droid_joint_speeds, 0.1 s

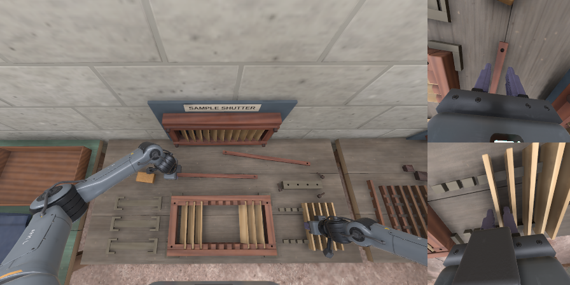R joints 26 78 -100 103 -17 -23 99, 147 -452 44, 0 0 -100, 0 -100 0, 23. L joints 37 34 -73 81 -63 -38 30, 392 196 56, 0 0 -100, 100 -1 0, 34. Torso joints 636. Base. Head 0 69. Camera 216 0 943, 36 0 -93, 0 -100 0

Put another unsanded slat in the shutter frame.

[0.00, 0.00, 0.00, 0.00, 0.00, 0.00, 0.00, 1.00, 0.00, 0.00, 0.00, 0.00, 0.00, 0.00, 0.00, 0.64, 0.000, 0.000, 0.000, 0.00, 0.00, 0.00]
